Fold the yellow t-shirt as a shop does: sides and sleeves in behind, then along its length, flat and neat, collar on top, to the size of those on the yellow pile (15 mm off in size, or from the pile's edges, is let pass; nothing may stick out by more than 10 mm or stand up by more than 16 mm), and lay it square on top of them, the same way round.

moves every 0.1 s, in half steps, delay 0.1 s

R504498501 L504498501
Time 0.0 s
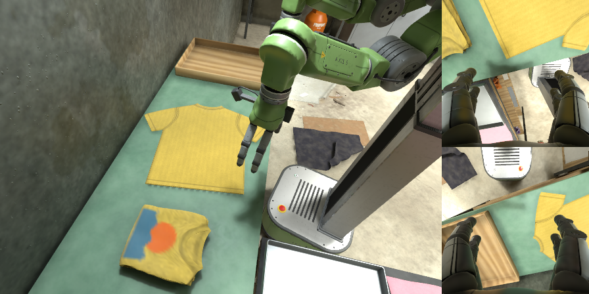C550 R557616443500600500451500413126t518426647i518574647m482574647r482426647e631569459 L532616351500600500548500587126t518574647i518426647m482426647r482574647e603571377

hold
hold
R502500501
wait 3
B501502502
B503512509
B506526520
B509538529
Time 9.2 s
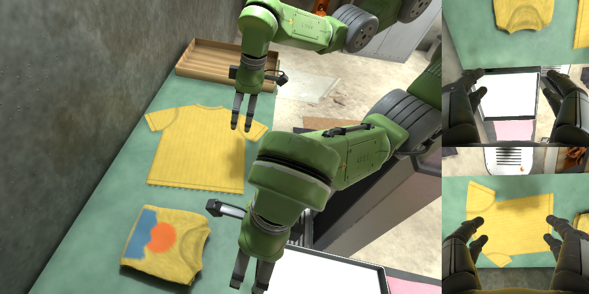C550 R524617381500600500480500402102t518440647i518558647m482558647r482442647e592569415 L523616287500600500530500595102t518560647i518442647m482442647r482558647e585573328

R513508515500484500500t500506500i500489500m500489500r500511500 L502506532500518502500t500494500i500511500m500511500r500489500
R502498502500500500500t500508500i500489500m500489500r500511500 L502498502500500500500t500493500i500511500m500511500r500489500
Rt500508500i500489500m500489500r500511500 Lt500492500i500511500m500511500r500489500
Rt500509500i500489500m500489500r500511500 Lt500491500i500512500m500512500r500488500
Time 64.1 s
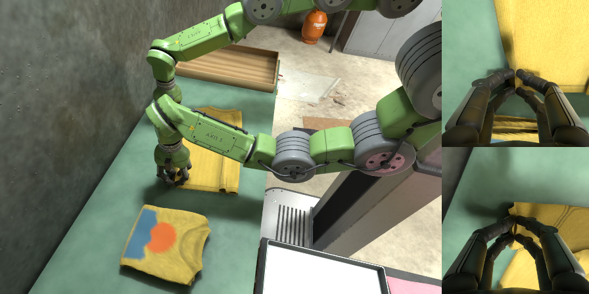C550 R464661417500600501590500544000t519493648i518508648m482506648r482490648e530557421 L476661353500600500599500490001t518508648i518491648m482493648r482508647e551612338

hold
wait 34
R504498502500500498500
R504498502500500496500
R502498502500500494500
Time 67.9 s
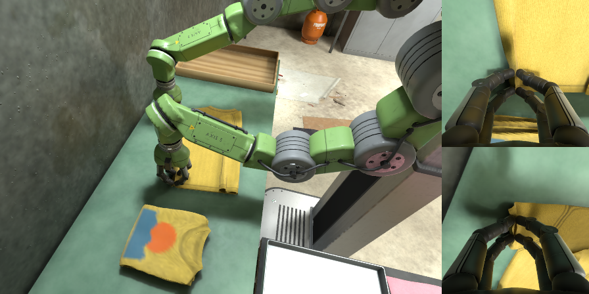C550 R464661417500600501590499544000t519493648i518508648m482506648r482490648e530558421 L476661353500600500599500490001t518508648i518491648m482493648r482508647e551612338

R502498500499500492500
R504496500499500492500
Re508550501
R506498502500500498500m500481490e504532502
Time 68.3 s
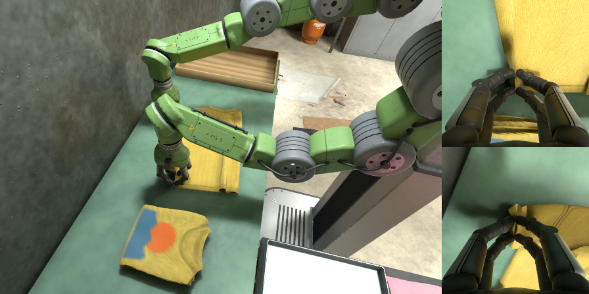C550 R464661417506600500590495544000t519493648i518508648m482506648r482490648e531566421 L476661353500600500599500490001t518508648i518491648m482493648r482508647e551612338

hold
hold
hold
hold
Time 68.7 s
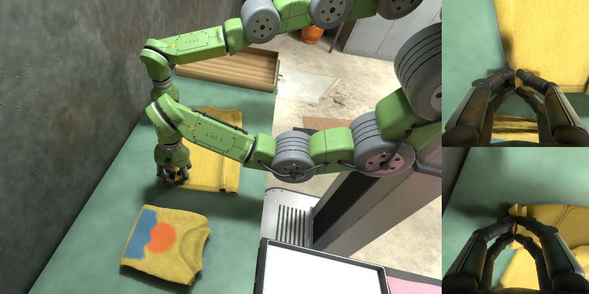C550 R463661417507600500589494544000t519493648i518508648m482506648r482490648e532570421 L476661353500600500599500490001t518508648i518491648m482493648r482508647e551612338

hold
hold
Re506522502
Re510538501
R508498501500500500500e512546501
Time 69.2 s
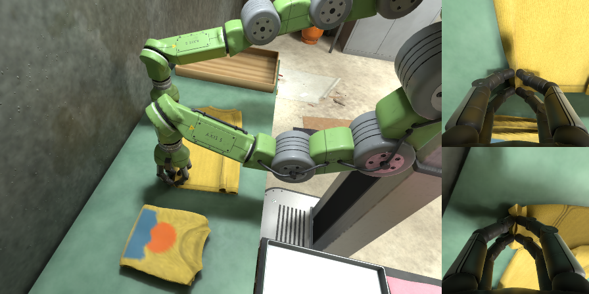C550 R463661417507600500589494544000t519493648i518508648m482506648r482490648e532571421 L476661353500600500599500490001t518508648i518491648m482493648r482508647e551612338

Re508534501
hold
R506496500
hold
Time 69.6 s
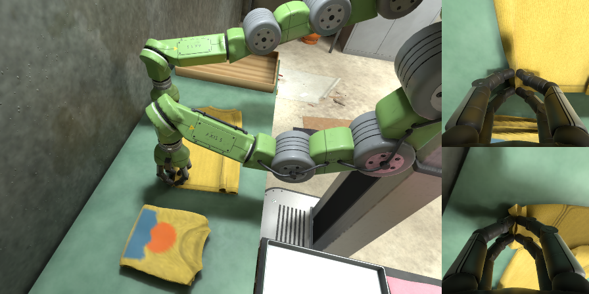C550 R464661417507600500589494544000t519493648i518508648m482506648r482490648e534578421 L476661353500600500599500490001t518508648i518491648m482493648r482508647e551612338

hold
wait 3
R508496501
R508492501500500502500
R510490501500502504500 L504496500
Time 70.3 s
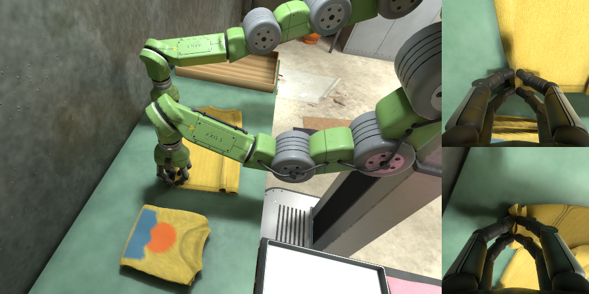C550 R464661417507600500589494544000t519493648i518508648m482506648r482490648e534578421 L476661353500600500599500490001t518508648i518491648m482493648r482508647e551612338

R512486501500502504500 L504494500
R512482501500502504500 L504492500
R512480501498502506500 L504492502
R512482499498504506500 L504494502
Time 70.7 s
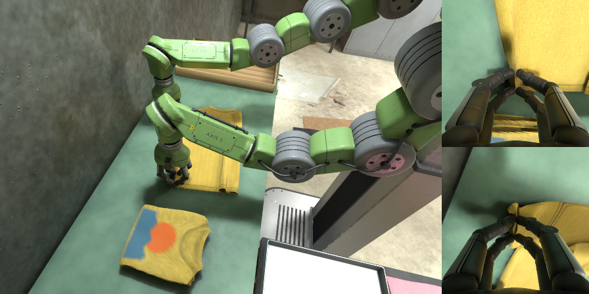C550 R464658417504600501590496543000t519493648i518508648m482506648r482490648e539589421 L476660353500600500599500490001t518508648i518491648m482493648r482508647e551612338

R512482501 L504494502
R508486499500502502500 L504494500
R506492502
hold
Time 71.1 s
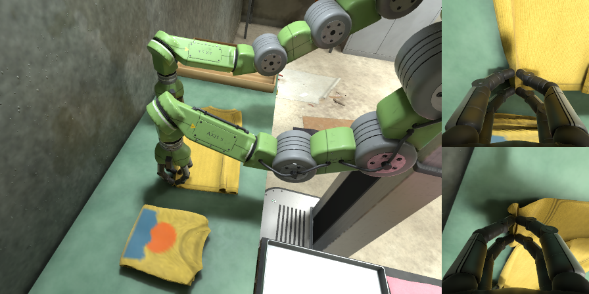C550 R466655417501600500591500541000t519493648i518508648m482506648r482490648e543595422 L477659353500600500599500490001t518508648i518491648m482493648r482508647e551612338

hold
R504498500
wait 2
R504496500500502502500
R506494502
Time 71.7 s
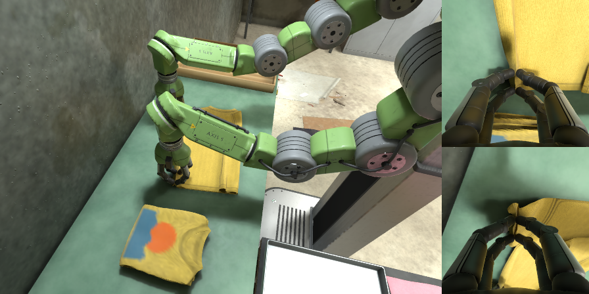C550 R466655417501600500591499541000t519493648i518508648m482506648r482490648e543595422 L477659353500600500599500490001t518508648i518491648m482493648r482508647e551612338

R508490501500504500500 L504496502
R510486501500508500500 L506494502
R514482501500512500500 L506494500
R520482499500514500500 L508496499
